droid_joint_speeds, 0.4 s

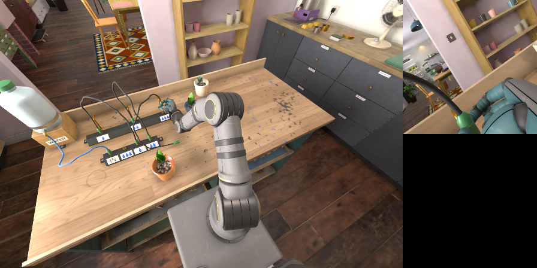R joints 20 47 24 105 -8 -50 67, 665 57 88, 72 67 -20, 69 -72 6, 2, tips 16 28 89, 15 48 91, 5 38 53. Torso joints 527. Base. Head -25 52. Camera 8 127 632, 56 -26 -79, -42 -91 0

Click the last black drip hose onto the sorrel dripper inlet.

[-0.04, 0.07, 0.00, -0.05, 0.08, -0.01, -0.02, 1.00, -0.003, -0.025, 0.015, -0.005, 0.020, 0.015, 0.000, 0.003, -0.003, 0.000, 0.000, 0.000, 0.000, 0.00, 0.00]
